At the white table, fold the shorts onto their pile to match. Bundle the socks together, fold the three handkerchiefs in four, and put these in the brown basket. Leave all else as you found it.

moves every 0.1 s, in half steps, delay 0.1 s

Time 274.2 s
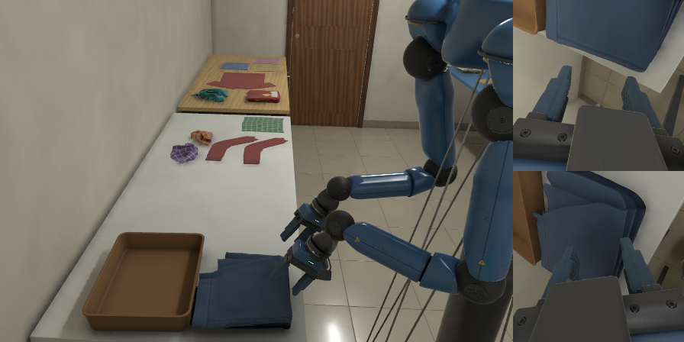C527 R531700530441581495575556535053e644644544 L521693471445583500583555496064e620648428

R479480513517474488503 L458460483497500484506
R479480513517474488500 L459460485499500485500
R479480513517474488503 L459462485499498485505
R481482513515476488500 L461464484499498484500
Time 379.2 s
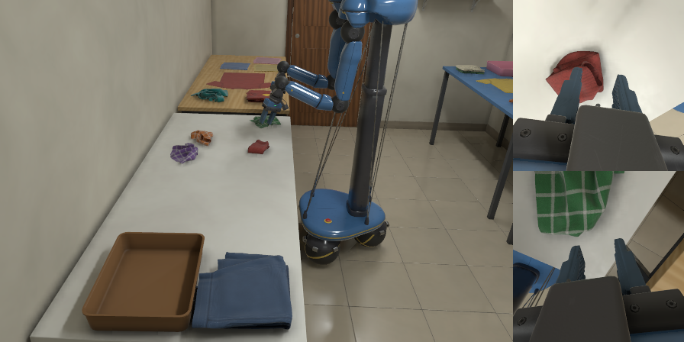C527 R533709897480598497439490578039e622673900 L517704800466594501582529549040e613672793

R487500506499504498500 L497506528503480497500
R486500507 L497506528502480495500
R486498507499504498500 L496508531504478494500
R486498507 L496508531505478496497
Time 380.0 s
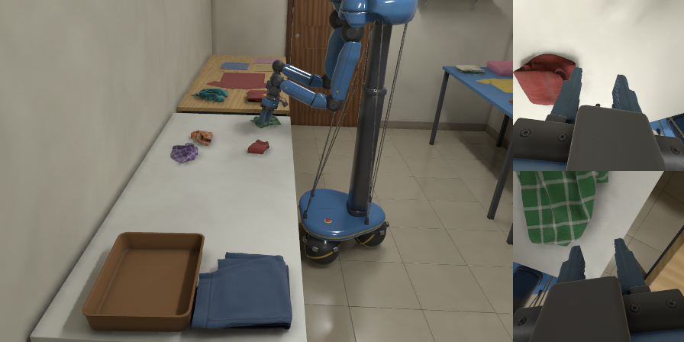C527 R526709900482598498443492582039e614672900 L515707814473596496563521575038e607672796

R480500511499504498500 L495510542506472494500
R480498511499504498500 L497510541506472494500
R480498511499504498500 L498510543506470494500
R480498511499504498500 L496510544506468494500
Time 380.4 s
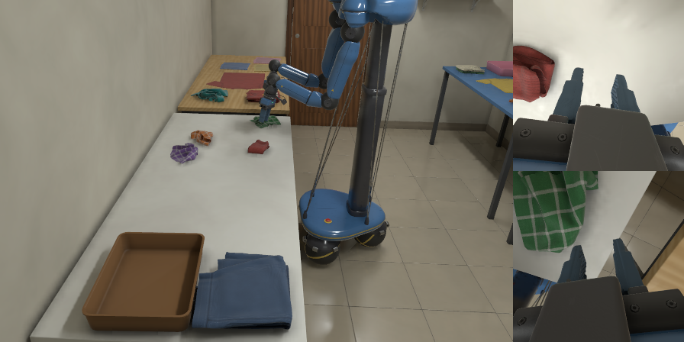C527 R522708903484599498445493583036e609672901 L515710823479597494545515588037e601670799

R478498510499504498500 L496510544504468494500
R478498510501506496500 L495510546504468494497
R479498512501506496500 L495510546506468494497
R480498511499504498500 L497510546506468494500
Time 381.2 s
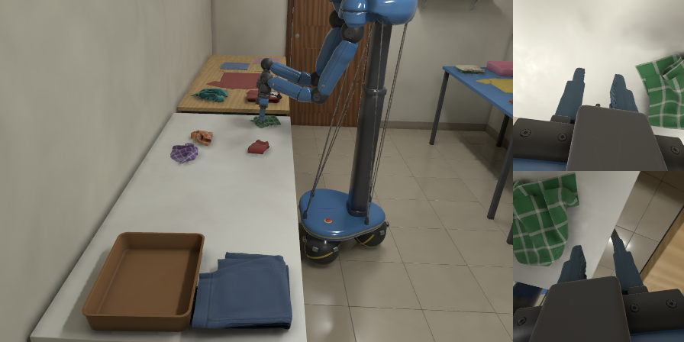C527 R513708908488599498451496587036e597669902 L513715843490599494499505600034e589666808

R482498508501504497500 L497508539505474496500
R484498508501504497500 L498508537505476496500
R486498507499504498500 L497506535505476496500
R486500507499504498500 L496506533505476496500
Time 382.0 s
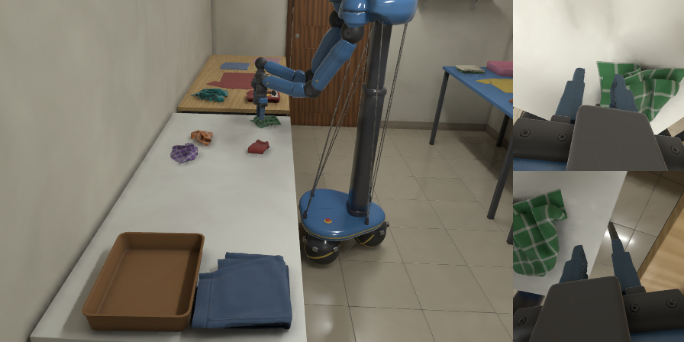C527 R506708911491600499456497590033e589667904 L511718859499600499463500593034e580660816

R492498503 L499504515501490497500
hold
hold
R502498499 L500498500
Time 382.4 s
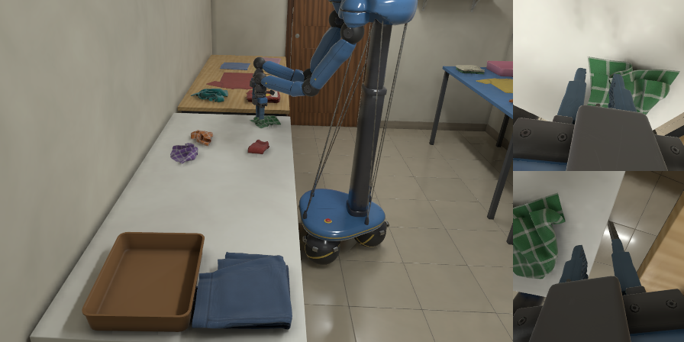C527 R504708912492600498457498590033e587666904 L511719862500600500457500590031e578658819

hold
hold
hold
R496508489501500497500 L501504497
R490518476 L504510494
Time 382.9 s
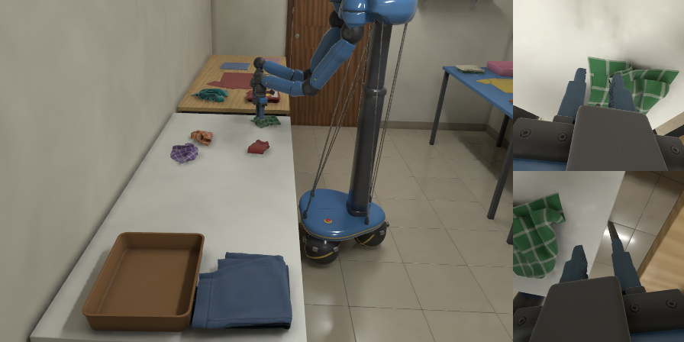C527 R504708912491600498457498590033e587666904 L511719862500600500457500590031e578658819

R487522468501500496500 L506516492
R486524465501500496500 L506518492
R483528463501500496500 L508518491
R483530462501500496500 L508520491
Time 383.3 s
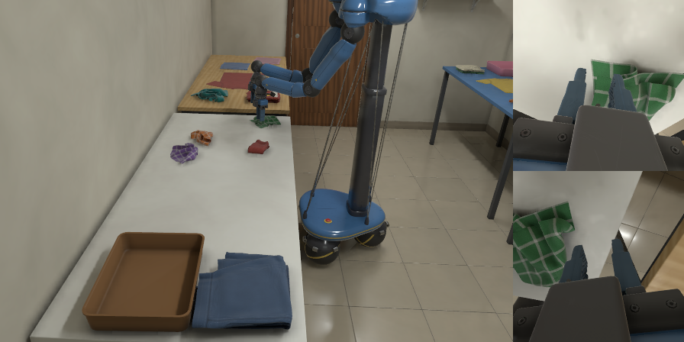C527 R502713905495600499457498590033e584665902 L512722860500600500457500590031e579659818

R485528461501500496500 L506520492
R485526463501500496500 L506518492
R487522468501500496500 L506514492
R489518474 L504512492
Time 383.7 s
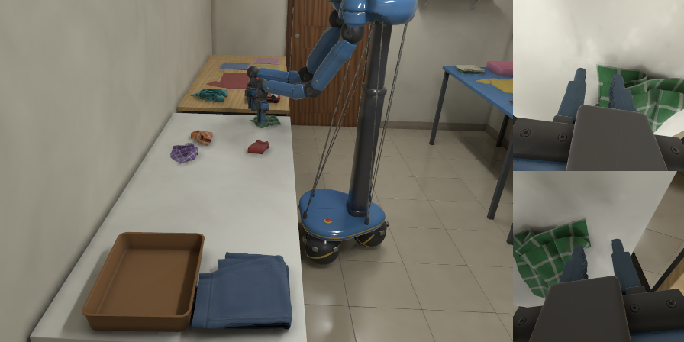C527 R498719897499600500457499590033e579662899 L513726859500600500457500590031e581660816

R493510486
R498502494500500500500 L502502499
hold
hold
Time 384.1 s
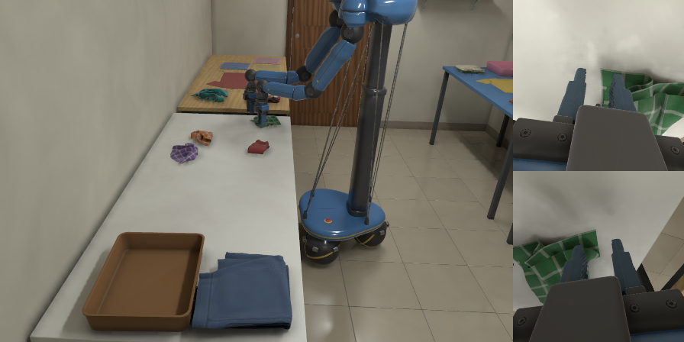C527 R496722893500600500457500590033e576661898 L514728857500600500457500590031e581661816

hold
hold
R500510500 L500504500
R500520500 L500508500
R497526499 L500512500
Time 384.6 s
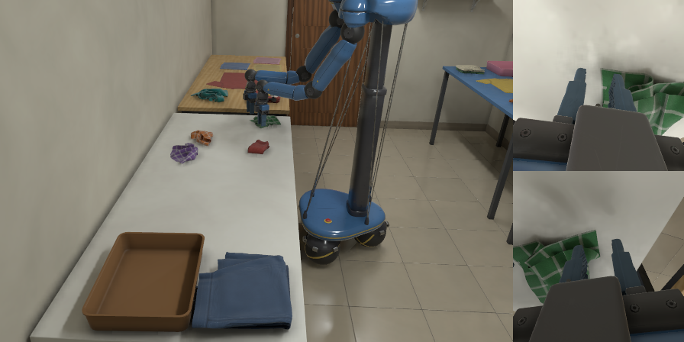C527 R496723893500600500457500590033e576661898 L514729858500600500457500590031e581661816

R496530499 L499516498
R497532499 L499516498
R497532499 L498516501
R497528499 L498514501
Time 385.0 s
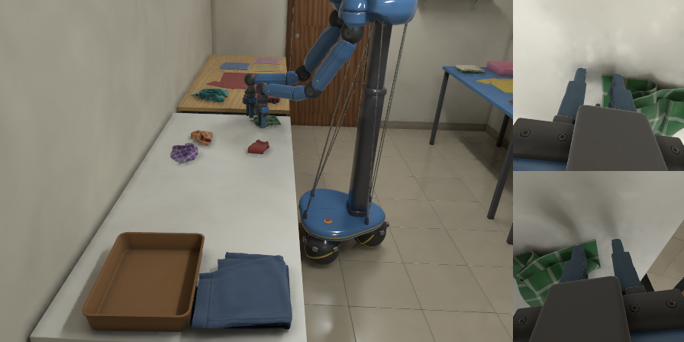C527 R496729893500600500457500590033e575660898 L514732857500600500457500590031e581661816

R499522498 L500510500
R499512498 L500504500
L501502497
R495504504 L500504494
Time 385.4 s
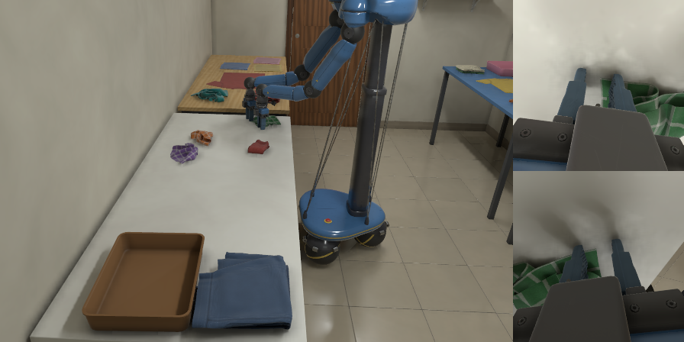C527 R495734893500600500457500590033e573659897 L513734857500600500457500590031e580660816

R490504508 L498504488
R487504511 L499502484
R485504512 L499502479
R483502512 L499504477
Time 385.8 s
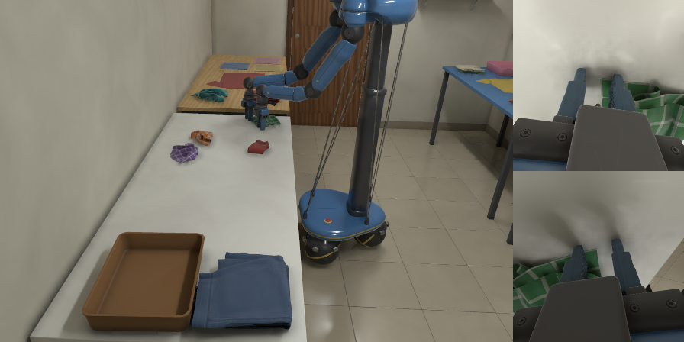C527 R493734894500600500457500590033e571657898 L513734855500600501457499590031e581661815

R480502515 L500504475
R480502515 L500502475
R480502515 L500502475
R481502513 L498504475
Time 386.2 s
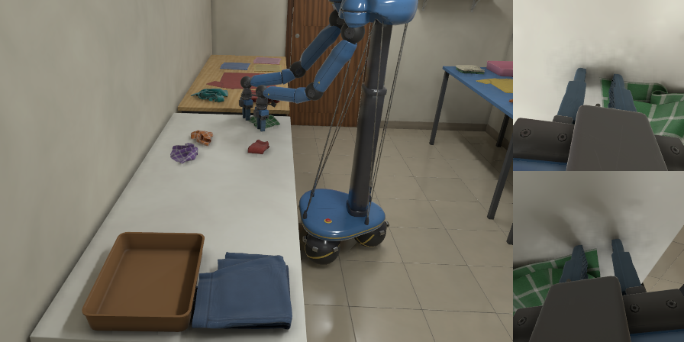C527 R489734897500600500457500590033e566654899 L513734850500600501457499590031e582662812

R483502512 L499504477
R487502511 L500502481
R488500508 L499500485
R491488505 L499488492
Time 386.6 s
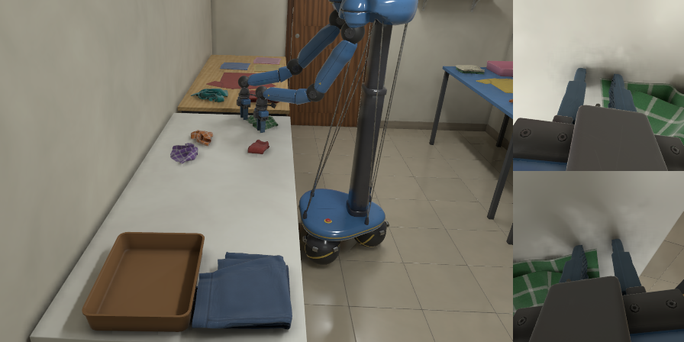C527 R486734899500600500457500590033e562650900 L513734846500600501457499590031e583663810

R496474501 L499474498
R500466500 L500466500
R502466499 L502468499
R502480499 L502480499
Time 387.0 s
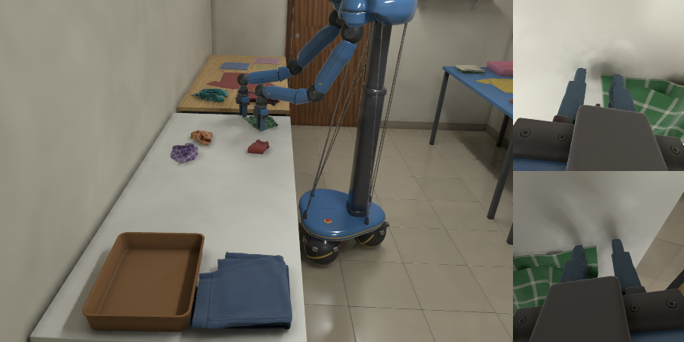C527 R485729900500600500457500590033e562651900 L512729845500600500457500590031e584664810

hold
hold
hold
hold
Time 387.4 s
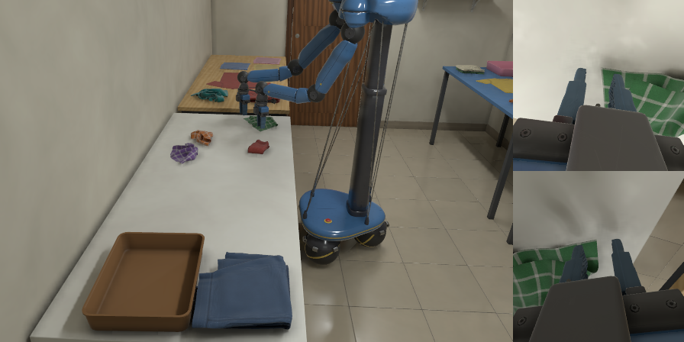C527 R485727900500600500457500590033e563652900 L512727845500600500457500590031e584664810

hold
R501498502 L503498501
R501498502
hold
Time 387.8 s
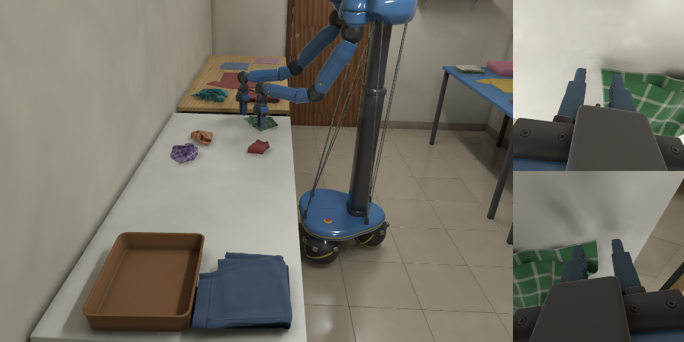C527 R485727900500600500457500590033e563652900 L512727845500600500457500590031e584664810

hold
R504508494500502500500 L498508505500498500500
R511516488 L496516512500498500497
R514522485500502500500 L495522516500498500500
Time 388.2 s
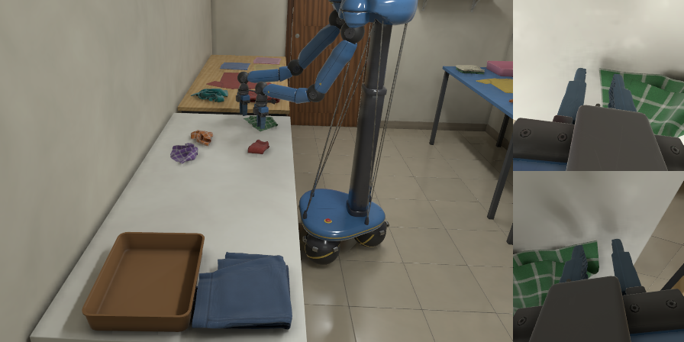C527 R486728899500600500458500591033e563652900 L512728846500600500456500590031e584663810

R513526483500504500500 L493526517500496500500
R513524483 L493524517500496500500
R513520487500502500500 L494518515
R508512493 L496508508
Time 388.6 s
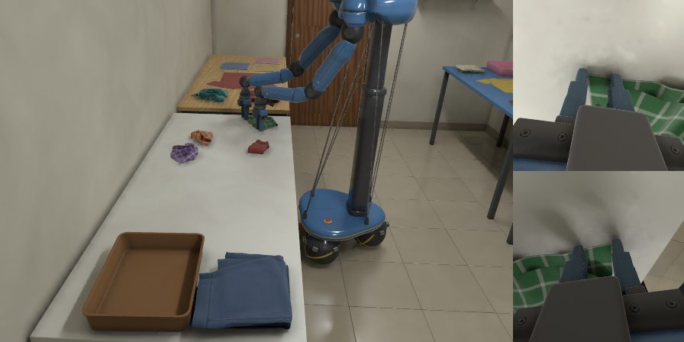C527 R488733896500600500459500591033e565653898 L511733849500600500454500589028e581661813

R501502497500502500493 L501502502501498502495
R501502497 L501502502
R502502495500500500490 L499502503500500500496
R502502495500498500490 L497502503
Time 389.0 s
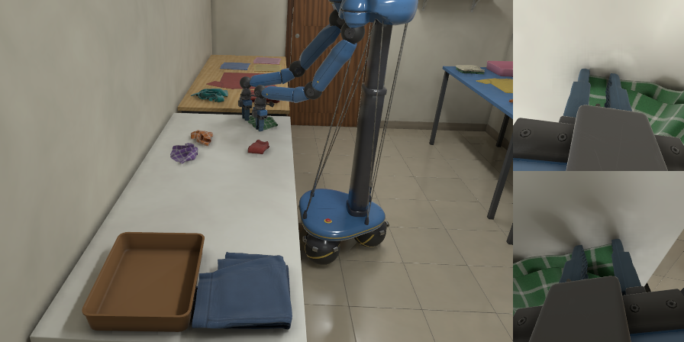C527 R489734895500600500461500592033e566654898 L510734850500600500454500589019e580661813

R502502495500500500490 L497502503499500498495
R502502495 L499502504
R502502495500500500490 L499502504500500500495
R502502495500500500490 L497502503
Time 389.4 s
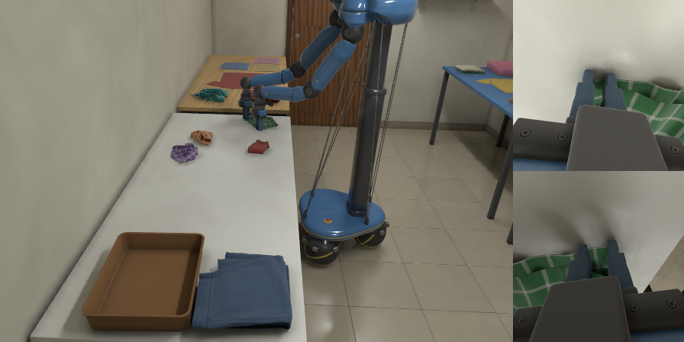C527 R490734894500600500461500592020e566654898 L510734851500600500454500589010e579660814

R502502495500500500494 L497502503500500500497
L498502505
R503502497499500498495 L499502504500500500495
R502502495 L499502503
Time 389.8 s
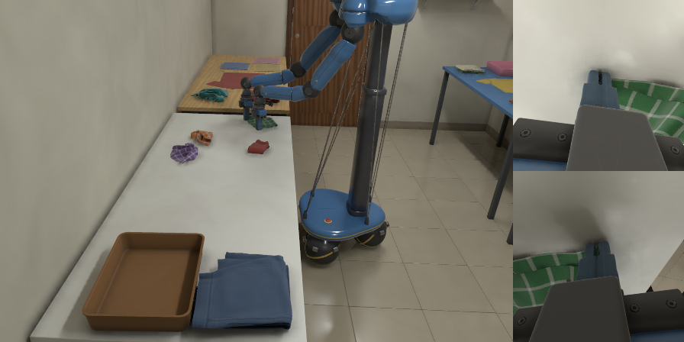C527 R490734893500600500460500592002e567655897 L509734852500600500454500589000e578660815

R502502495 L499502503
hold
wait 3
L499502498500500500510
L501502496500500500511
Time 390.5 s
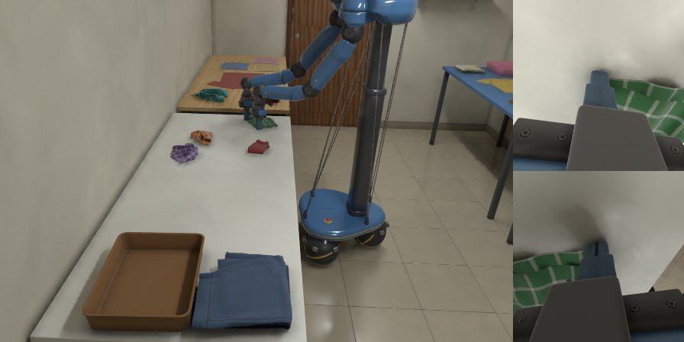C527 R490734892500600500461500592002e567655897 L509734853500600500454500589000e578659815

L502502495
L504502492500500500517
L504502492
L502502493500500500506
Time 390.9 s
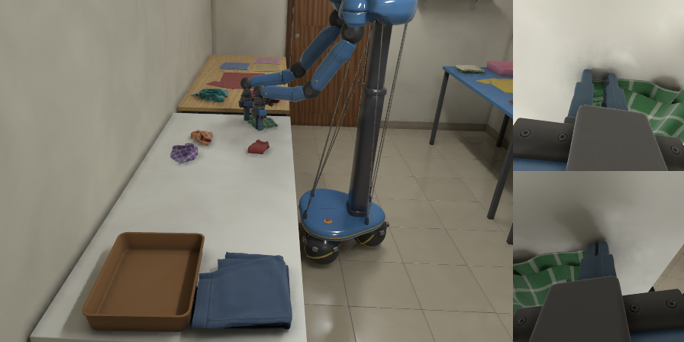C527 R490734892500600500461500592002e567655897 L510734852500600500454500589017e579660814

L502502493
L504502494500500500506
L504502494
L502500495
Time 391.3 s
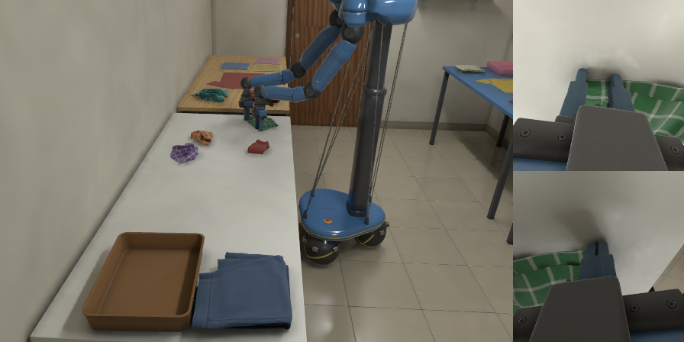C527 R490734892500600500461500592002e567655897 L510734851500600500454499589028e580661814

L501490497
L498478501
L497472503
L497474503499500498512
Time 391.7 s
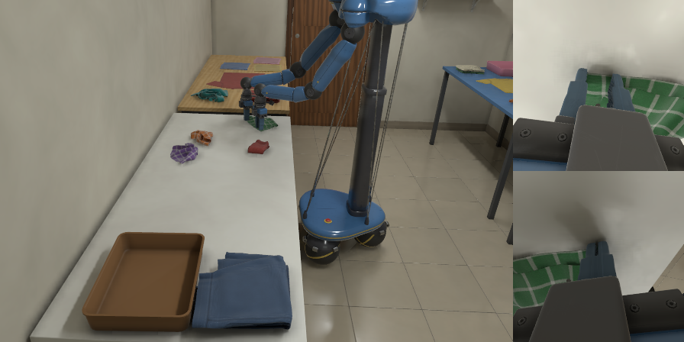C527 R490734892500600500461500592002e567655897 L510731850500600500454500589028e580661813

L499480503
L499486503
L501492502
hold
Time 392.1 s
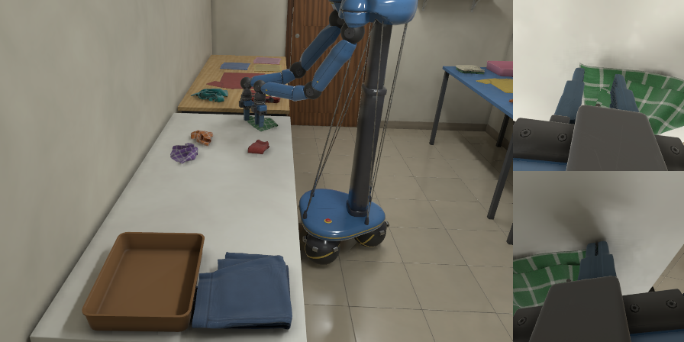C527 R490734892500600500461500592002e567655897 L510727851500600500454500589040e580661813

hold
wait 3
L500502500500508500500
L502504499500518500500
L504506499500524500500
